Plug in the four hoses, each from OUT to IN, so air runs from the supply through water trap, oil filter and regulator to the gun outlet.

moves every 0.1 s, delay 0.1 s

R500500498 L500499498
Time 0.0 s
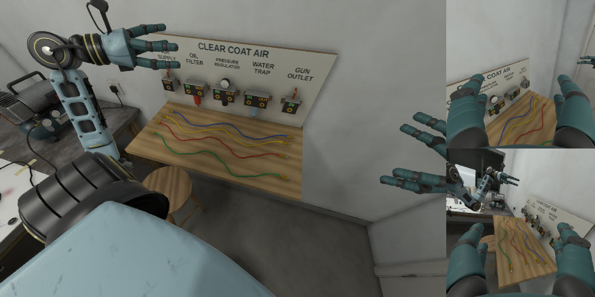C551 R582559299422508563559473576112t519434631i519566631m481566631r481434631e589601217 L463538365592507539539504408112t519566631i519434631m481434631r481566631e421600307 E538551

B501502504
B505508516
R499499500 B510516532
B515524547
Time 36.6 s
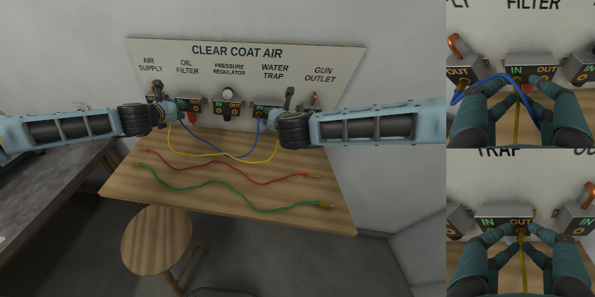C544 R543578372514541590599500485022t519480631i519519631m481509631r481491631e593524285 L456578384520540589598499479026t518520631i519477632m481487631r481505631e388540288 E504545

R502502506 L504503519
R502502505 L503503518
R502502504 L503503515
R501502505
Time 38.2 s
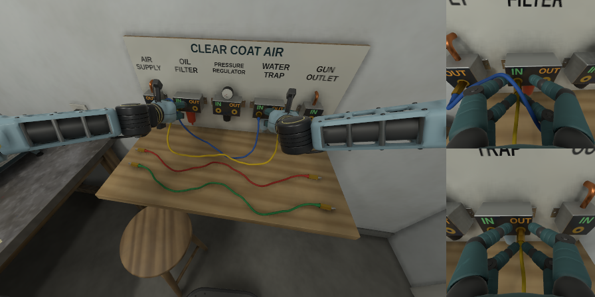C545 R543578368514540591599500485026t519479631i519520632m481509631r481491631e594523280 L455578382520540589598500479030t518522631i519476632m481487630r481505631e388539284 E504545

Ri500505500m500529499r500472499 Li500475498m500455497r500556493
Rm500523500r500477500 Li500480497m500466498r500547496
Rm500504501r500496501 L500500499i500488498m500493500r500511500
Rm500495501r500505501 Lm500506502r500493503
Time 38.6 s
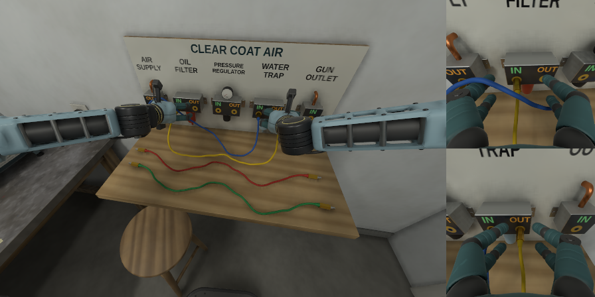C545 R543577368514540591599500485037t519474631i519526631m481534630r481466630e594523281 L455578382520540589598500478075t518542631i519450630m481449629r481554627e387539284 E504545

R500500499m500493501r500507501 L500500499i500499500m500508502r500489504
R500499497 L500499497i500502501r500492502
R500496493500501500500 L499496493499500500500i500504501r500496501
R500492489500503501500 L499494489498500501500i500506501
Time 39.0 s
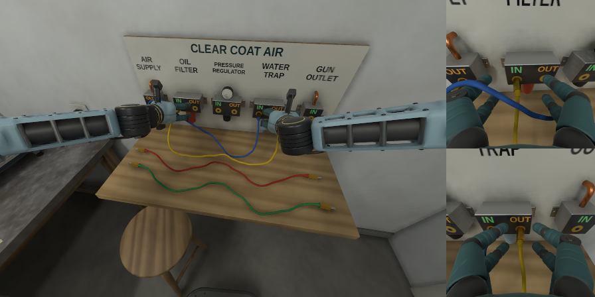C545 R543578368514540591599500485037t519473631i519526631m481527631r481473631e594523281 L455578381520540589598500478078t518542631i519448629m481456631r481544631e387539283 E504545

R500489485499508502500 L498491484495499501500i500506501
R501488480499514502500 L498489480493498502500i500506501
R503487477498518503500e484488504 L497486476491497502500i500506501
R504487473498520503500 L497485472490497503500i500506501
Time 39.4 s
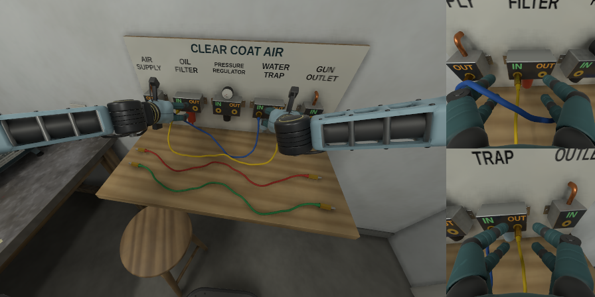C545 R543574363523541588597502474037t519473631i519526631m481527631r481473631e593522280 L454575376518546587598500480072t518542631i519454630m481457631r481543631e386538281 E504545

R506487471498520503500 L497484470490498503500
R507488470498519503500 L497484471491498502500
R508489472498517502500 L498484474493498502500i500503500
R508491475498515502500 L499486477494498502500
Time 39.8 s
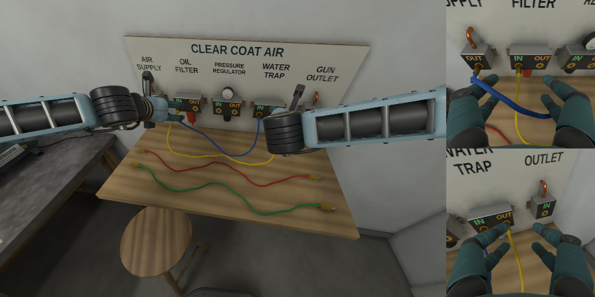C545 R546570353540544580588505454037t519473631i519527631m481527631r481473631e590518280 L453571367515555582598499482068t518542631i519458631m481457631r481543631e384535276 E504545

R507493479498512502500 L500488481496499502500i500502500
R506495484499509501500 L500491486497499502500
R503496490499506501500 L500494491i500501500
R502498494
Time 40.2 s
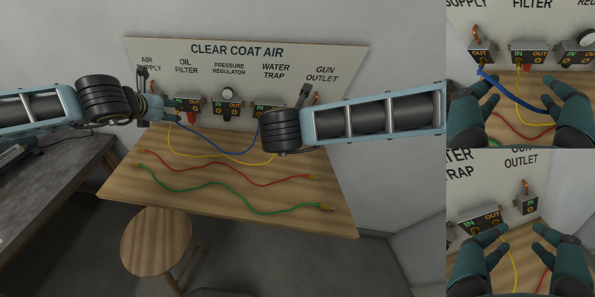C545 R548568347549547574582505442037t519473631i519527631m481527631r481473631e588516280 L452568361513560579599500484068t518542631i519458631m481457631r481543631e382534274 E504545

hold
Li500499500
hold
hold
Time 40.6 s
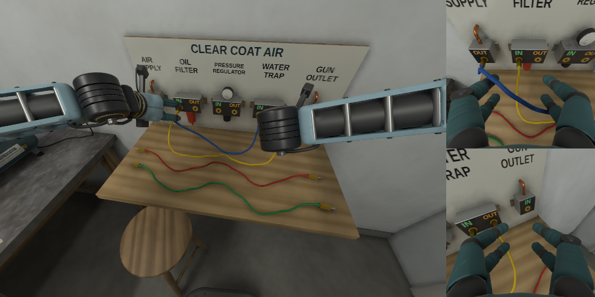C545 R548568346550547572580505441037t519473631i519526631m481527631r481473631e587516280 L452567361513560579599500484068t518542631i519458631m481457631r481543631e382533274 E504545

hold
hold
R500499499 L500499498
hold
hold
L501498498
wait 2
R509500494497509502500 L496500498497499500500
R517501489493519504500 L491501497495499501500
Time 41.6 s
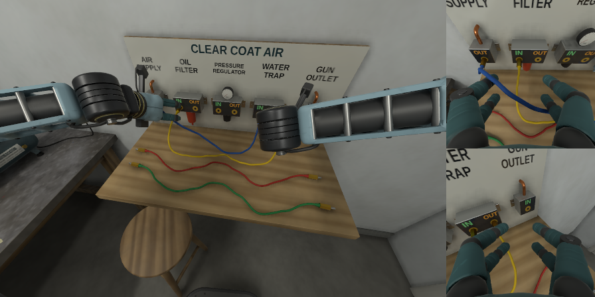C545 R548568346550547572580505441037t519473631i519526631m481527631r481473631e587516280 L452567360512560579599500484069t518542631i519457631m481457631r481543631e382533274 E504545

R523504485491528505500 L485502497492498501500i500500499
R525507483492531505500e488499506 L482503497491498501500
R525512483494533503500e484496506 L478504498489497501500
R524516483496533501500e479495507 L475505499488496502500
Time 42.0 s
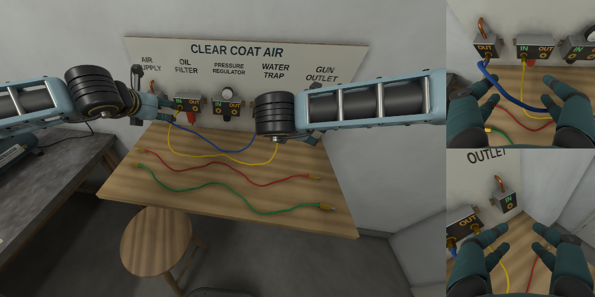C545 R554569342564556553562503421037t519473631i519527631m481527631r481473631e585517282 L448568360511566574599500486069t518542631i519457631m481457631r481543631e381534272 E504545

R522522484498533498500e474500512 L473507500486496502500
R519528486500533494500e473509518 L473508500486496502500
R515535488501532490500e468519524 L475508501487497501500i500500501
R512540490501531487500e461525526 L477508501489497501500
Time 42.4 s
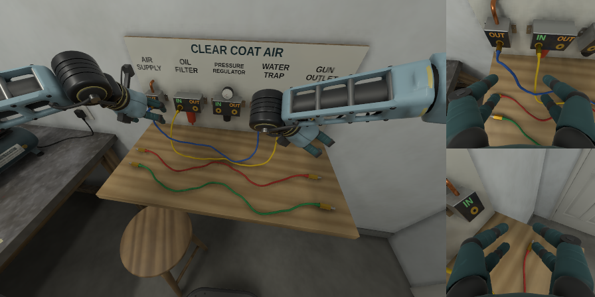C545 R562576336580556522527500404037t519473631i519527631m481527631r481473631e578516286 L438571360506577564600500490069t518542631i519457630m481457631r481543631e380534272 E504545

R508545493501529485500e458535527 L480507501492498501500
R505547495500526485500 L483506500
R502543496500520488500 L486505500
R501535497500513492500 L490504500
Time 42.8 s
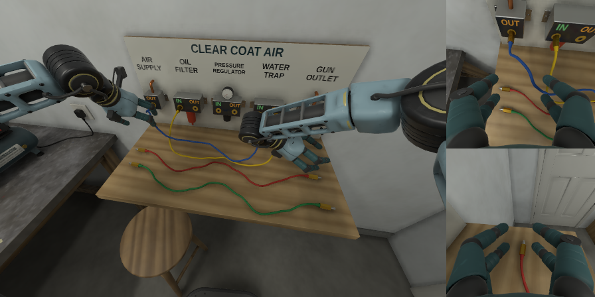C545 R566591333591541492491499400037t519473631i519527631m481527631r481473631e565527294 L431573360504583555600500493069t518542631i519457631m481457631r481543631e380535271 E504545

R501522498 L494502499
hold
hold
hold
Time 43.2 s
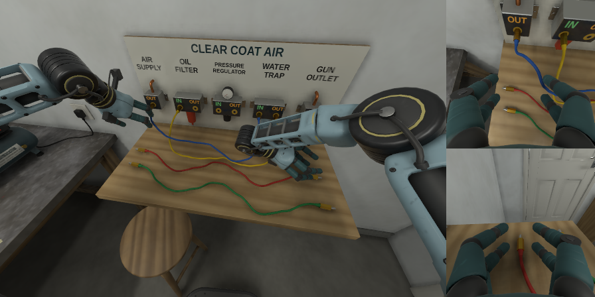C545 R566600332592535481480500402037t519473631i519527631m481527631r481473631e560537298 L428575360504583555600500493069t518542631i519457631m481457631r481543631e379536269 E504545

hold
hold
hold
hold
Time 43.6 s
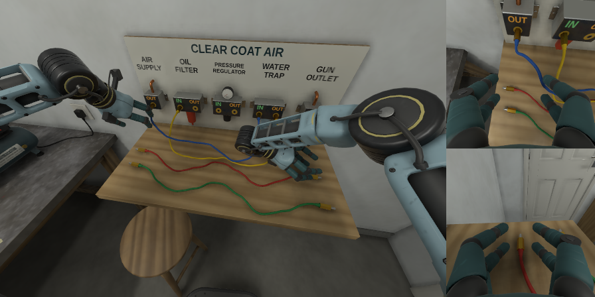C545 R566600332592535481480500402037t519473631i519527631m481527631r481473631e560537298 L428575360504583555600500493069t518542631i519457631m481457631r481543631e379536270 E504545

hold
hold
L499500493502494502500t500491500i500508500m500508500r500491500e500497498
L497502486505487504500t500488500i500511500m500512500r500488500e499497496
L496504483508480506500t500488500i500511500m500512500r500488500
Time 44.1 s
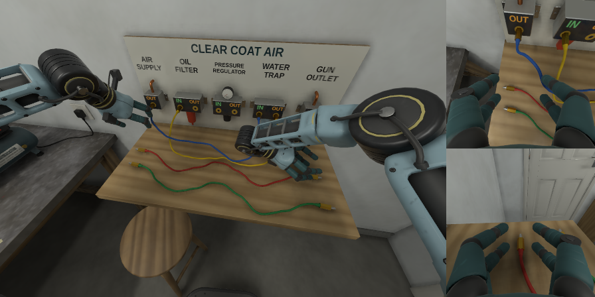C545 R566600332592535481480500402037t519473631i519527631m481527631r481473631e560536298 L428575359501583556600501496061t518538631i519461631m481460631r481539631e379536269 E504545

L497507483510476507500t500495500i500511500m500511500r500490500
L497509486511473508500t500495500i500505500m500505500r500495500
L498512488511472508500t500499500i500501500m500501500r500499500
L498514490511472508500t500492498i500511497m500511497r500489497
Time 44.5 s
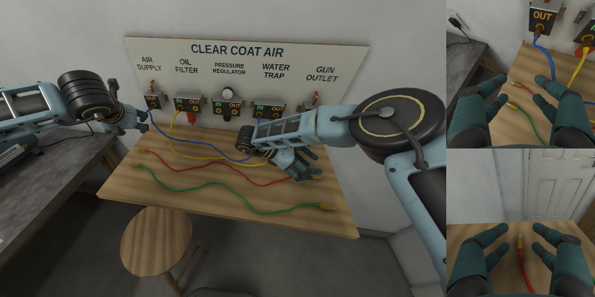C545 R566600332592535481480500402037t519473631i519527631m481527631r481473631e560537298 L425578355478575562597508525041t518528631i519471632m481471631r481529631e379535270 E504545

L499516491511472508500t500499500i500502500m500502500r500499500
L499518493511472509500t500492498i500513497m500512497r500488497
L500518495511472509500t500502501i500497501m500497501r500503501e536490539
L501519498510472509500m500497501
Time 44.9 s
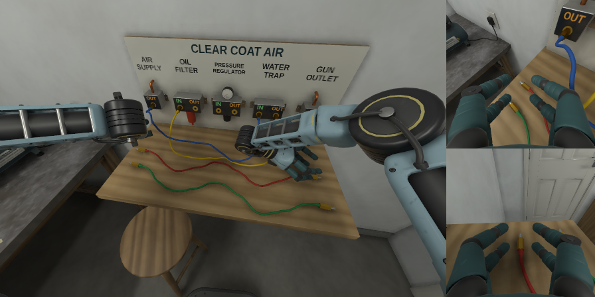C545 R566600332592535482480500402037t519473631i519527631m481527631r481473631e560537298 L424583352451564559582511556027t518523630i519479630m481478630r481521630e386532279 E504545

L501520500510472508500i500494501
L501520502511472508500
L501520504511472508500
L502519506511472508500
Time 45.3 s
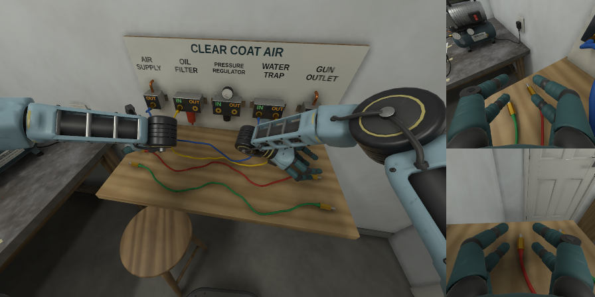C545 R566600332592535482480500402037t519473631i519527631m481527631r481473631e560536298 L423590352427551546558510581036t518526631i519474631m481474631r481526631e399531292 E504545

L503519508511473508500
L504518511510475508500
L504517515509478507500
L504514518506486504500
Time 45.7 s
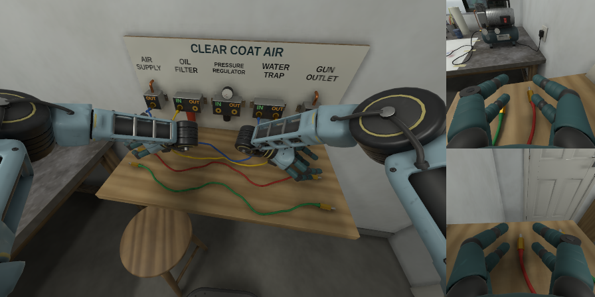C545 R566600332592535482480500402037t519473631i519527631m481527631r481473631e560536298 L423596355411539525529503596037t518526631i519473631m481474631r481527631e414539302 E504545

L504511519503493502500
L502506513
hold
hold
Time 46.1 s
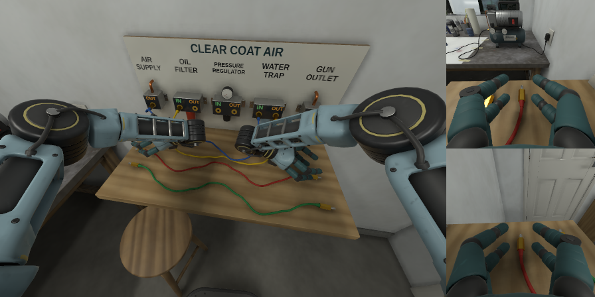C545 R566600332592535482480500402037t519473631i519527631m481527631r481473631e560536298 L424600361408535517519500598037t518526631i519473631m481474631r481527631e423545306 E504545

hold
Lt501500500
hold
L500499500
L500500500
Lt500501500
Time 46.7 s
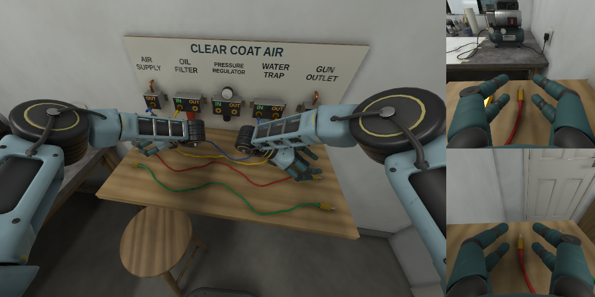C545 R566600332592535481480500402037t519473631i519527631m481527631r481473631e560536298 L424600361408535518520500598037t519526631i519473631m481474631r481527631e423545306 E504545

hold
hold
R500505499t500504500i500494500m500495500r500505500 L500504499t499495500i500505500m500505500r500495500
R500510499500500501500 L500510499
R500514499t500504500m500495500r500505500 L500514499t500495500i500505500m500505500
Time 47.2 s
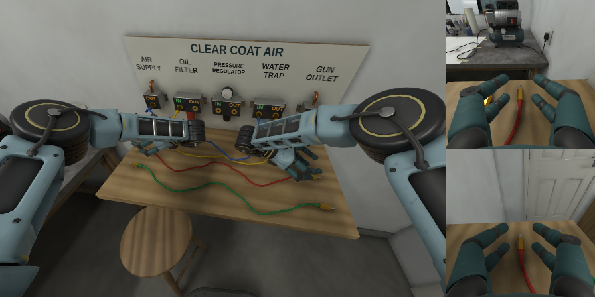C545 R566600332592535481480500402035t519474631i519526631m481526631r481474631e560537298 L424600361408535518520500598036t519526631i519474631m481475631r481526631e423546306 E504545

R500514499t500504500i500494500m500495500r500505500 L500514499t500495500i500505500m500505500r500496500
R500512499t500504500i500494500m500495500r500505500 L500511499t500495500i500505500m500505500r500496500
R500509499t500504500i500494500m500495500r500505500 L500509498t500495500i500505500m500505500r500496500
R500506499t500504500i500494500m500495500r500505500 L500506498t500495500i500505500m500505500r500496500
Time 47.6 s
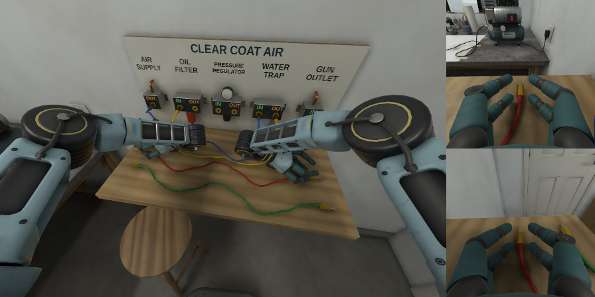C545 R566605332592536481480500402022t519480631i519518631m481519631r481480631e559540299 L424605361408535518519500598022t519519631i519481631m481481631r481520631e424548307 E504545

R500504499t500504500i500494500m500495500r500504500 L500504499t500495500i500505500m500505500r500496500
R500503499t500504500i500494500m500495500r500504500 L500503499t500495500i500505500m500505500r500496500
Rt500504500i500494500m500495500r500504500 Lt500495500i500505500m500505500r500496500
Rt500504500i500494500m500495500r500505500 Lt500495500i500505500m500505500r500496500
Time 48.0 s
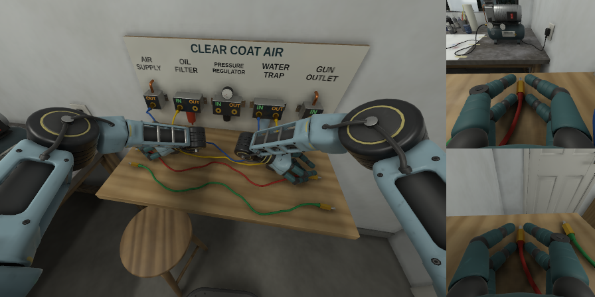C545 R566607332592536481480500402010t519485631i519511631m481514631r481485631e559541299 L424607361408536518520500598011t519513631i519486631m481487631r481516631e425549307 E504545

Rt500504500i500494500m500495500r500505500 Lt500495500i500505500m500505500r500496500
Rt500504500m500495500r500505500 Lt500495500i500505500m500506500r500496500
Rt500504501m500499500r500503500 Lt500495500i500505500m500506499r500496500
Rt500504500r500501499 Lt500497498i500505498m500507497r500495498
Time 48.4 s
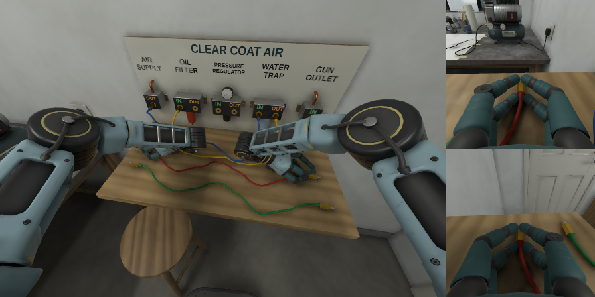C545 R566607333592536481480500402000t519490631i519505631m481510632r481488632e558541299 L424607361408536518519500598000t519507631i519492631m481489632r481512631e425550307 E504545

Rt500505500 Lt500484491i500524486m500526485r500475487
Rt500509495i500484492m500484493r500517493 Lt500472480i500540467m500542466r500459469
Rt500504498i500491496m500491497r500510497 Lt500465472i500546451m500549449r500452453
Rt500509495i500483491m500483492r500517493 Li500546451m500549449r500453452
